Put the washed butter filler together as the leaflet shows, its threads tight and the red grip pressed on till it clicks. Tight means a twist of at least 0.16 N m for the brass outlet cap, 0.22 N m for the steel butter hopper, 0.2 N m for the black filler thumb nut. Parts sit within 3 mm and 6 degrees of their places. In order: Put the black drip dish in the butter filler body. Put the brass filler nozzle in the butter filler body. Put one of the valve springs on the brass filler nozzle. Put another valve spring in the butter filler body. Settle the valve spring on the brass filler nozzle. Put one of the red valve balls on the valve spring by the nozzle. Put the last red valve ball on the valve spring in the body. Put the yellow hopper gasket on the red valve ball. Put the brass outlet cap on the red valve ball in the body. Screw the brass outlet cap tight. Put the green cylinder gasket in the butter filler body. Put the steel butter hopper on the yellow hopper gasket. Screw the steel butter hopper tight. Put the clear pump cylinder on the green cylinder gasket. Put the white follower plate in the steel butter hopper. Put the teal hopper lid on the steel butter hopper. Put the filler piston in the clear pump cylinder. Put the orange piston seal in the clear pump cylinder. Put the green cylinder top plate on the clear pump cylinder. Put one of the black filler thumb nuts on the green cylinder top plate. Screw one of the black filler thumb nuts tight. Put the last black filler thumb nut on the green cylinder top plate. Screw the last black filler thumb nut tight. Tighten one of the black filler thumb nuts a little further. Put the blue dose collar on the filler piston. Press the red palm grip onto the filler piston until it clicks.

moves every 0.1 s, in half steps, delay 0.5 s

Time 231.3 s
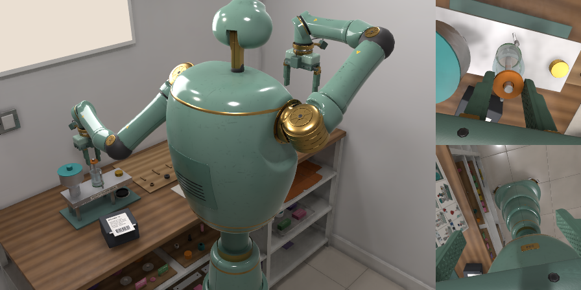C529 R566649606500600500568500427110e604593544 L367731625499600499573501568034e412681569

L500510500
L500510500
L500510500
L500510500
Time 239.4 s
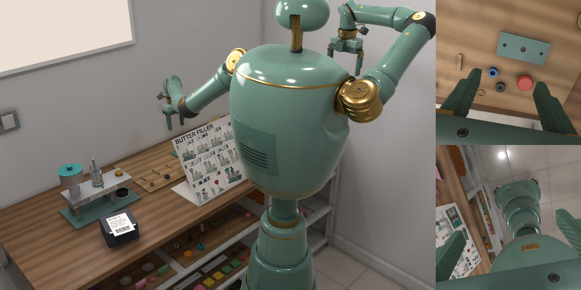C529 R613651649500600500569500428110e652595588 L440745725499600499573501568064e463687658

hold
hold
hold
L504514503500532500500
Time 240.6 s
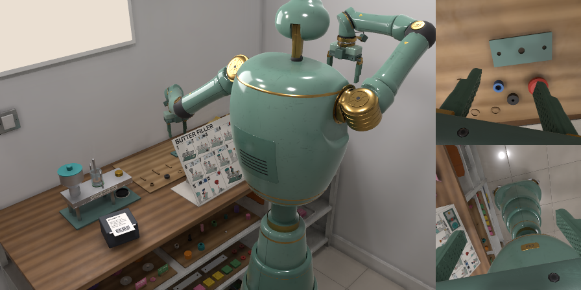C529 R613656649500600500569500428110e652600588 L441757727499600499597501523064e460687660

L506534511503578501500
L507532510502556499500
L506526508500530500500
L503516505501512502500
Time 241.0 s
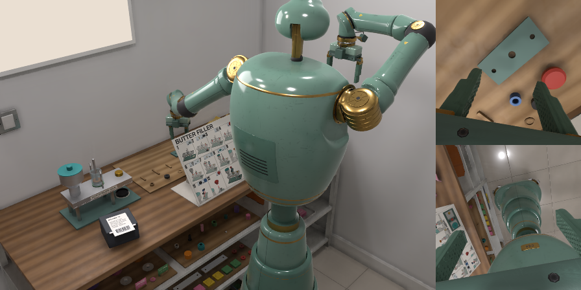C529 R613656649500600500569500428110e652600588 L443765729499600498592500462064e464688665

hold
hold
hold
L500514500
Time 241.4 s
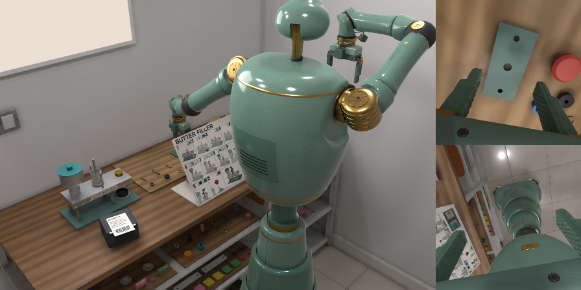C529 R613656649500600500569500428110e652600588 L444771731500600499570499428064e467689669

L501528502499500498500
L501534502
L500532500
L500524500
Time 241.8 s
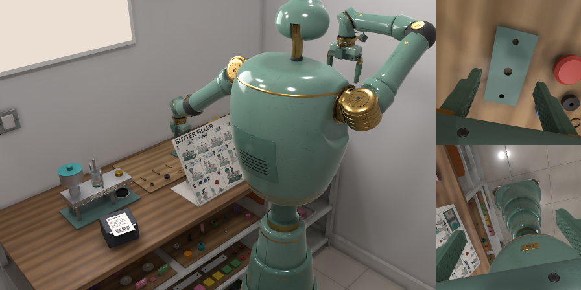C529 R613656649500600500569500428110e652600588 L444773732499600499568500426064e468689670

L500514500
L500506500
hold
hold
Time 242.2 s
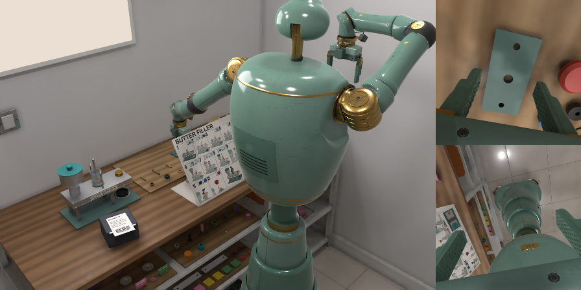C529 R613656649500600500569500428110e652600588 L444780732500600498568499426064e474690677

L499500498500500500480
hold
hold
hold
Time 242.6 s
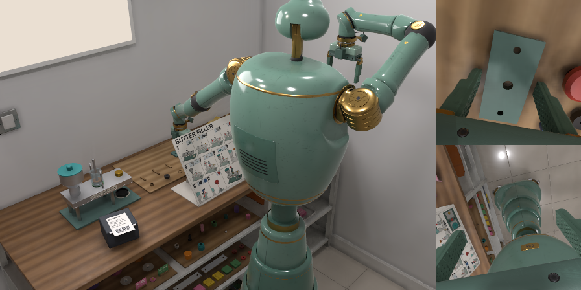C529 R613656649500600500569500428110e652600588 L444782732499600499568499426064e476689680

L499498498500498500500
L498484492500494500500
L493468483500490500500
L487452464502484499500
L481440447502476499500
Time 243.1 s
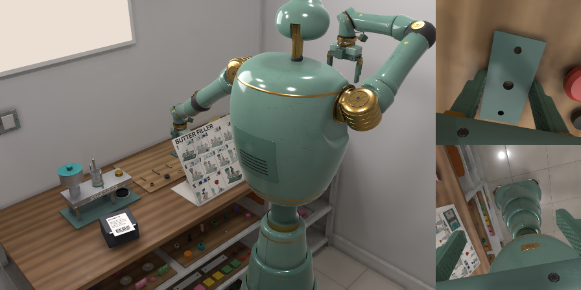C529 R613656649500600500569500428110e652600588 L444782732499600499567499426051e476689680

L474428430499468498500
L471422420499464498500
L468420415499464498500
L468424418499464498500
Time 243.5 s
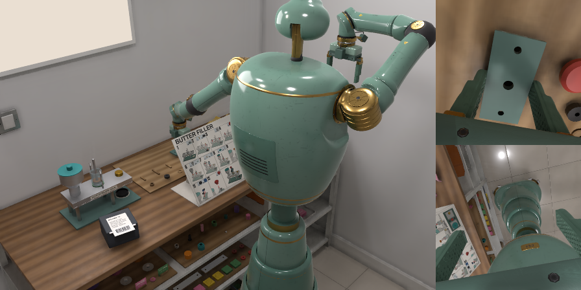C529 R613656649500600500569500428110e652600588 L443778730499600499571500430051e471690673

L473434428497468499500e478478425
L479446443497474499500e498498440
L485460458500484500500e507512458
L489474472500492500500e511518474
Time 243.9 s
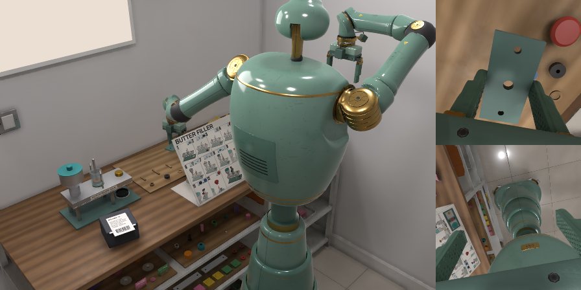C529 R613656649500600500569500428110e652600588 L437760713499600500587501451051e455686645

L494488485e508512489
hold
hold
hold
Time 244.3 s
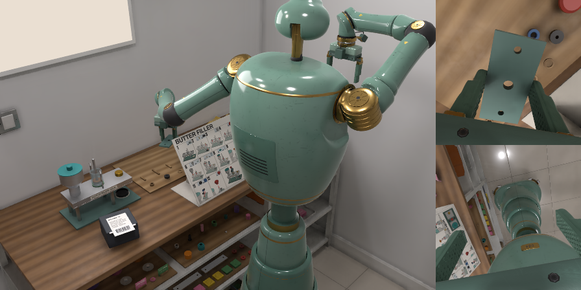C529 R613656649500600500569500428110e652600588 L432748700499600500595501469051e453684632

L502496499
R501490497e499488498 L502488499e483466498
R499472498e496472497 L500472500e468426499
R499456498e496458497 L498456501e464402501
R499448498e495454498 L499448498e468398503
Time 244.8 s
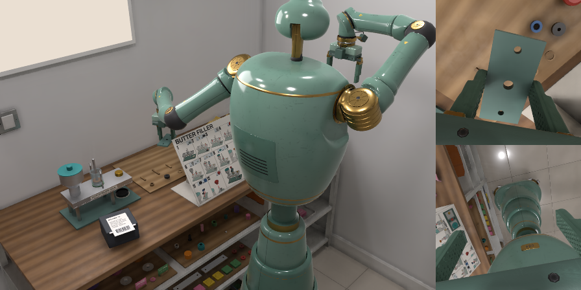C529 R613656649500600500569500428110e652600588 L432747698499600499595501470051e454685630

R502448499e496454497 L500446500e473402505
R502456499e496456497 L502452499e479414507
R501470502e500462500 L502466499e490438507
R500486500 L500484500e497470504
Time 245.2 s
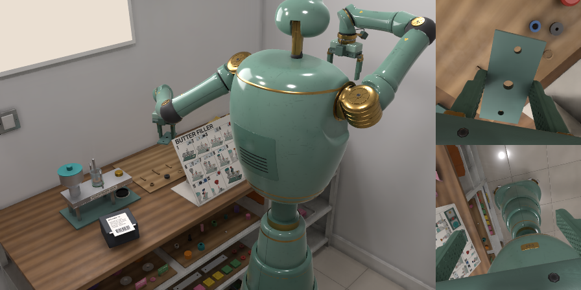C529 R612651649500600500569500428110e652595588 L432742698499600499595501470051e448673630

hold
hold
L499496498
hold
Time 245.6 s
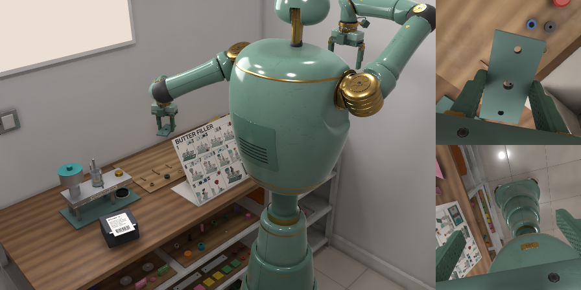C529 R613642649500600500569500428110e651586587 L432732698499600499595501470051e444655631

hold
B494500500
B483500500
B472501500
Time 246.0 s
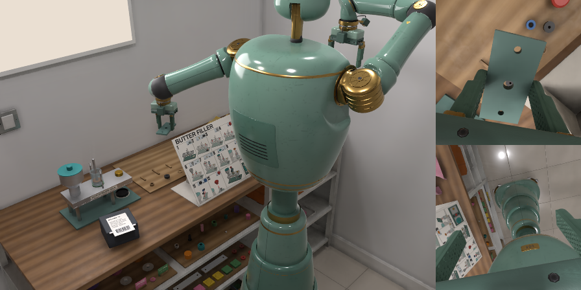C529 R613641649500600500569500428110e651585587 L432732698499600499595501470051e444654631

B461501500
B451501500
B444501499
B438501499
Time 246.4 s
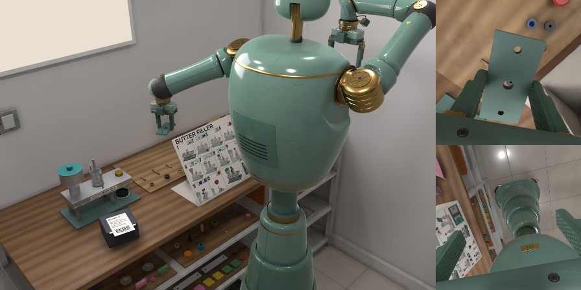C529 R612642649500600500569500428110e651585587 L431732698499600499595501470051e443654631

B434501500
B433501500
B435501499
B439501499
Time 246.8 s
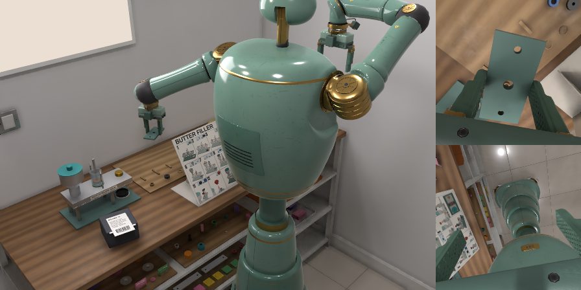C529 R596641634500600500569500427110e634585572 L415732683499600499595501470051e427654616

B444501500
B452501500
B462501500
B473501500
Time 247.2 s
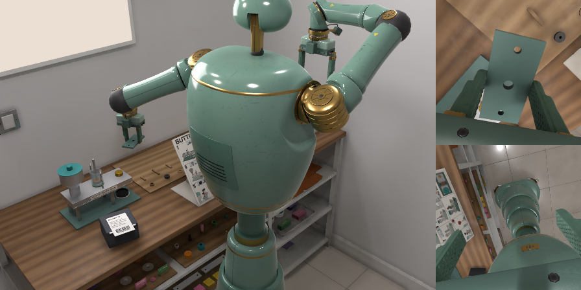C529 R575641614500600500569500427110e614585553 L394732664499600499595500469051e407654598

B485500500
R507502505
hold
hold
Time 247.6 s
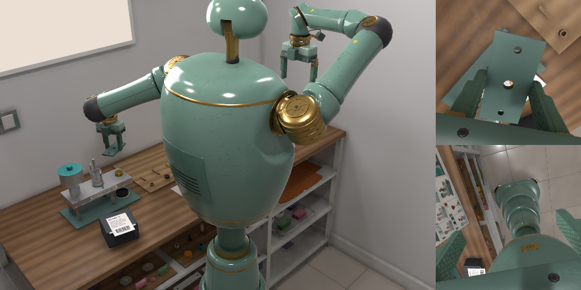C529 R559641600501600500569500427110e598585539 L379732650499600500595500469051e391654584

hold
hold
hold
hold
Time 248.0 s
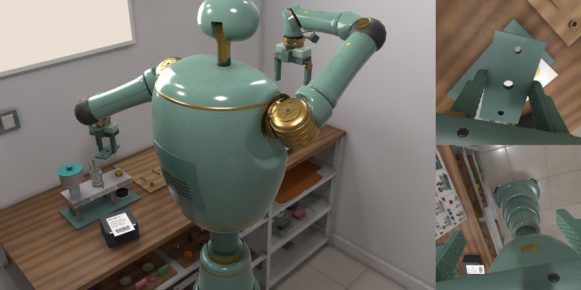C529 R557641599500600500569500427110e596585537 L376732648499600499595501469051e389654581

hold
hold
hold
hold
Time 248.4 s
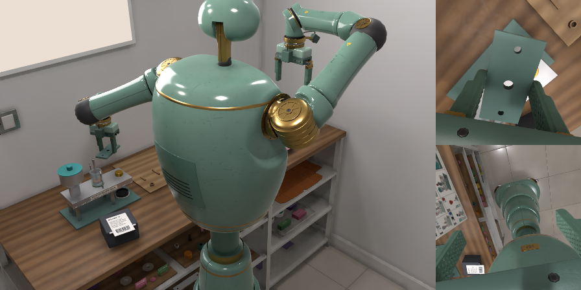C529 R557641598500600500569500427110e596585537 L376732648499600499595500469051e389654581

L500496500500498500500
L502482499500484500500e502506492
L500468496500468500500e508518485
L494460485500454500500e509522475
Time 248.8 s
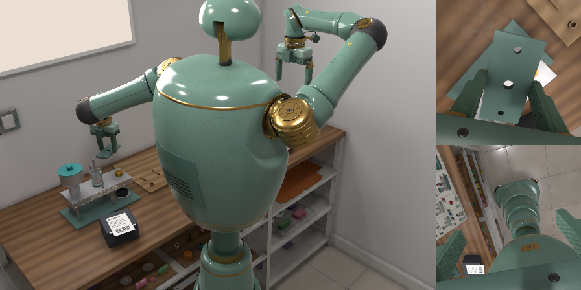C529 R557641599500600500569500427110e596585537 L376732648499600499595501469051e389654581

L489462472500446500500e512522467
L483472455500438500500e519532456
L477484440498432501500e528544451
L475492432497426499500e538556452
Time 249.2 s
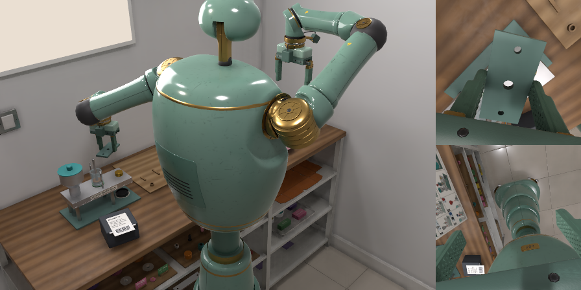C529 R557641599500600500569500427110e596585537 L376729648499600499597501477051e389654581

L475494432500428500500e545560460
L477496440500440500500e543552470
L481498451498456501500e533540482
L488508470498476501500e523528492
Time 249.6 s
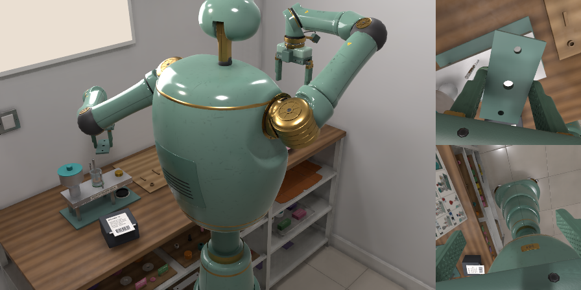C529 R557641599500600500569500427110e596585537 L373722639499600500597501525051e393662571

L496518484e515518499
L499512494500498500500
L500504500
hold
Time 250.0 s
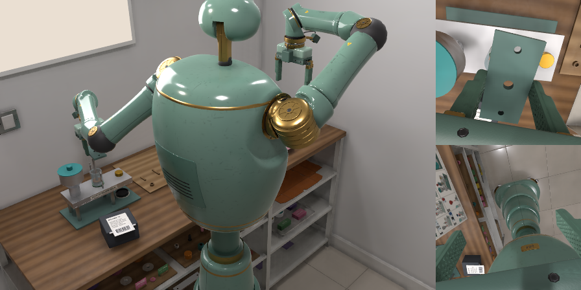C529 R557641598500600500569500427110e596585537 L369721628499600500578501562051e401671564

hold
hold
hold
hold
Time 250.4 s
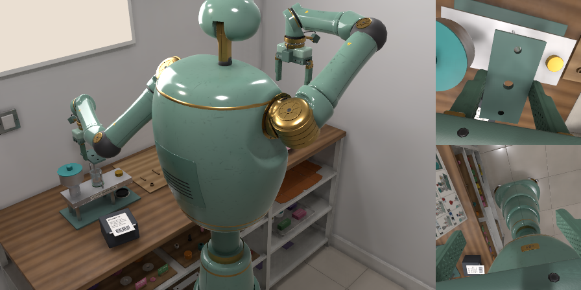C529 R557641599500600500569500427110e596585537 L367724625499600499573502568051e404676563

L500496500
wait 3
L500500500
L499504498
L499508498499502498500
L499510498
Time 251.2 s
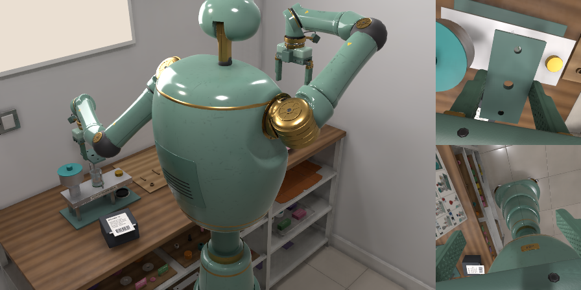C529 R557641598500600500569500427110e596585537 L367723625499600499574502568051e404675563

L500510500500500500500
L500510500
L502508499
L502508499
L500510500
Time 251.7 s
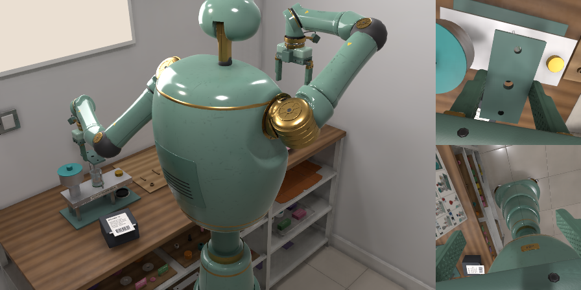C529 R557641598500600500569500427110e596585537 L367725625500600499574501567051e404676564

L500510500
L500510500
L499510498
L499510498
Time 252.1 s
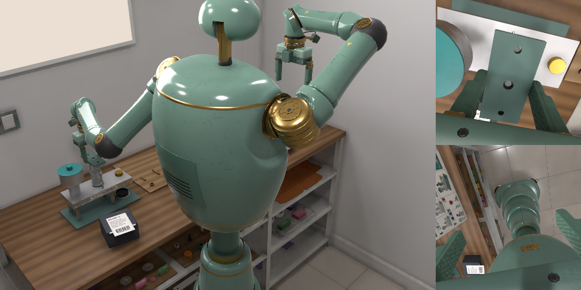C529 R557641599500600500569500427110e596585537 L367727625499600499574501567051e405677564

L502508499
L502510499
L500510500
L500510500
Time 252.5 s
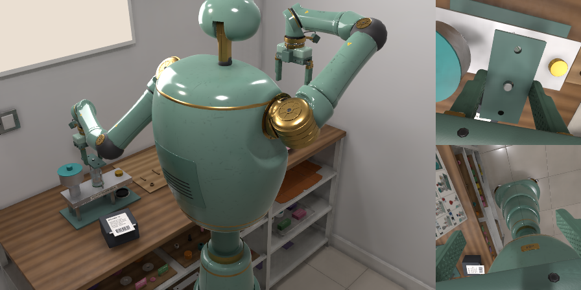C529 R557641599500600500569500427110e596585537 L367730625499600499574501567051e406678565

L500508500
L499508498
L499510498
L502510499
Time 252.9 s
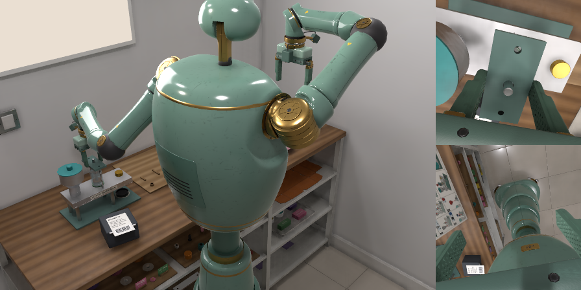C529 R557641598500600500569500427110e596585537 L367732625499600499574501567051e407679565

L502510499e509510504
L500508500
L500508500
L500510500
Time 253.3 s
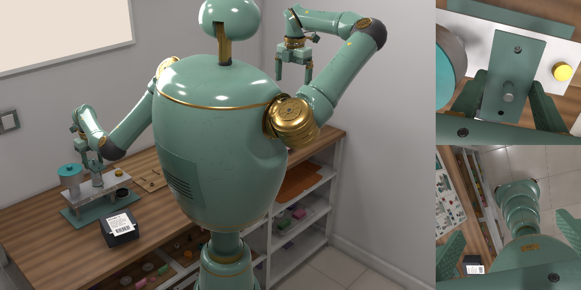C529 R557641598500600500569500427110e596585537 L367734625499600499574501567051e408680566

L500510500
L500510500
L500508500
L501508497
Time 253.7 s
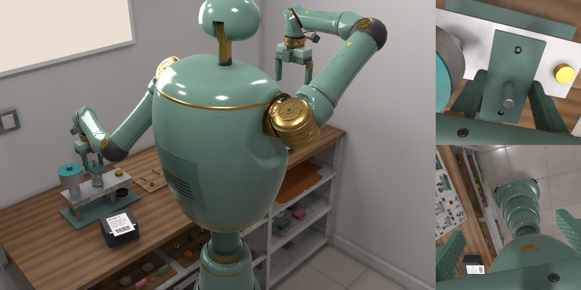C529 R557641599500600500569500427110e596585537 L367736625499600499574501567051e409681566

hold
L500502500
hold
hold
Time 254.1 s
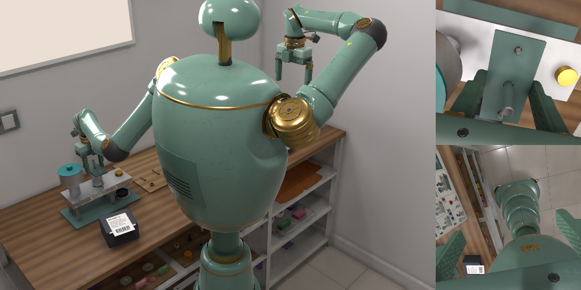C529 R557641599500600500569500427110e596585537 L367739625499600499574501567051e410682567

hold
L499500498500500500510
L499500498500500500509
hold
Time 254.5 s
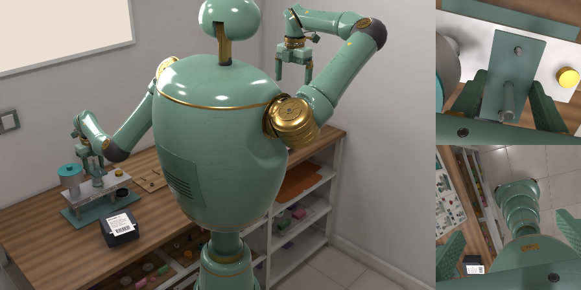C529 R557641598500600500569500427110e596585537 L367740625499600499574501567051e410683567

hold
L500488500
L500470500500504500500
L504450503500510500500
L510432506500518500500
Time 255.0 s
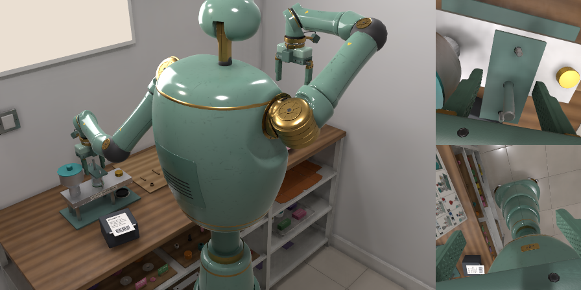C529 R557641598500600500569500427110e596585537 L367740625499600499574501567060e410683567

L522428515500522500500e476474493
L539436527500522500500e478478501
L559454543499524498500e480482513
L582470560499530498500e484488529
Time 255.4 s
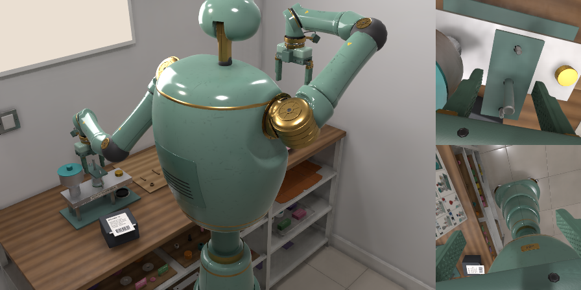C529 R557641599500600500569500427110e596585537 L367736625499600499575502566060e408680566

L596492569499534498500e493502542
L602514572499534498500e503518553
L600536571499534498500e516532559
L593554568502534499500e532542560
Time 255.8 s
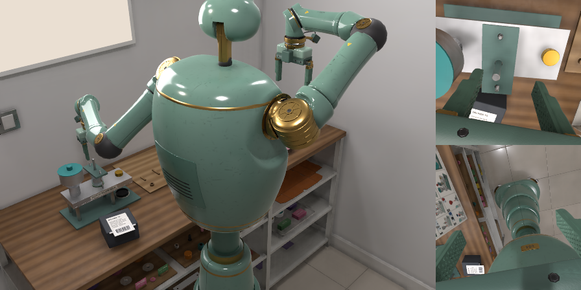C529 R557641598500600500569500427110e596585537 L373722629498600499584502554060e403675565

L585572561502534499500e545548555
L579584555502534499500e552548551
L573594552502536499500e555544548
L567598548502536499500e552536547
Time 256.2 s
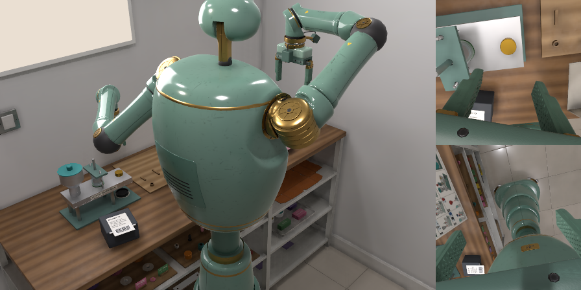C529 R557641598500600500569500427110e596585537 L390722642499600498594502535060e403677572

L563600546502534499500
L562600544502534499500
L557592540503532501500
L547578534503526501500
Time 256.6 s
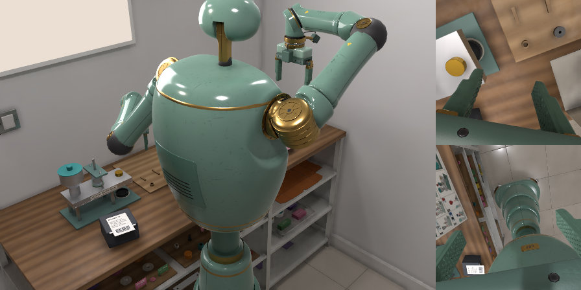C529 R557641598500600500569500427110e596585537 L411739657499600498600501507060e414688587

L537560526502518499500
L527542517502510499500
L516526509
L506510503
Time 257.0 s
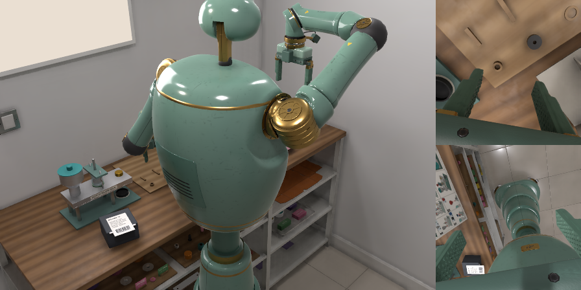C529 R557641599500600500569500427110e596585537 L424760666499600498598500481060e423693598

hold
L499500498500500500500
hold
hold
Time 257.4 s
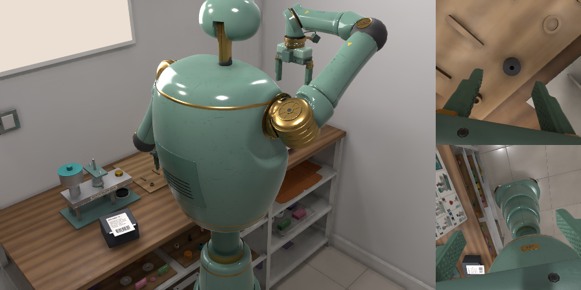C529 R557641599500600500569500427110e596585537 L431772672499600499595500470060e429694604

L498512501500500500478
L498526501
L500532500
L500530500
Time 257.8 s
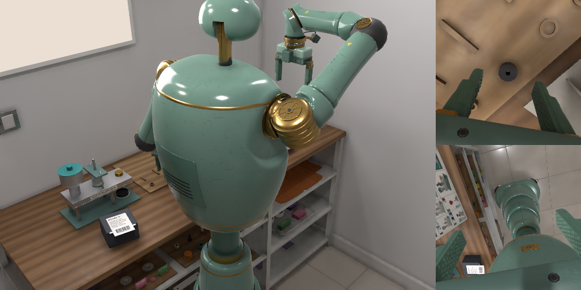C529 R557641598500600500569500427110e596585537 L432773672499600499595500470060e429694605

L500524500501502502500
L500514500
hold
L499502498
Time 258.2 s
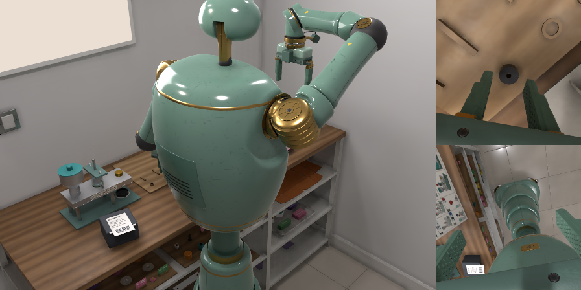C529 R557641598500600500569500427110e596585537 L431777672499600499595500470038e430694606

hold
hold
L502498499500500500479
hold
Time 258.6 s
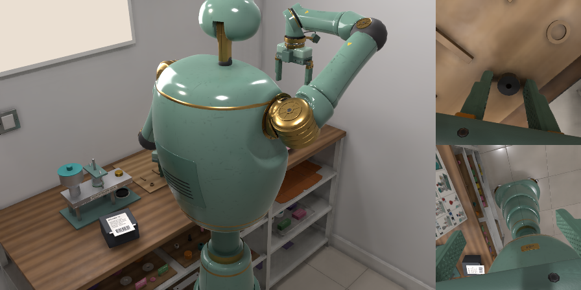C529 R557641599500600500569500427110e596585537 L431781672499600499595501469038e432694608

hold
hold
L498496501500498500500
L493480499500488500500
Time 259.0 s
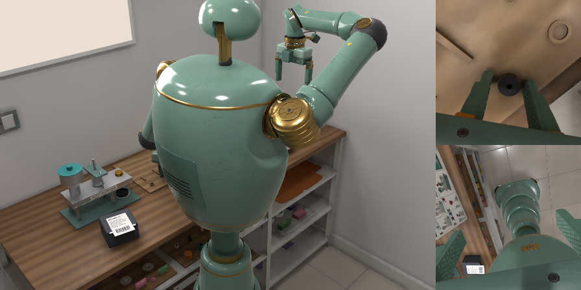C529 R557641599500600500569500427110e596585537 L431781672499600499595501469038e432694608

L486462499500474500500
L474440498500456500500
L462422497500440500500
L452406499500426500500
L444398496499416498500e494502485
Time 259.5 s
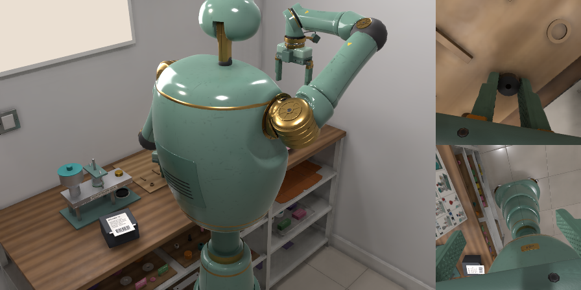C529 R557641599500600500569500427110e596585537 L431781672499600499595501470024e431694607

L437396493497412499500
L436398487498412501500
L432408471498414501500
L428418455498414501500
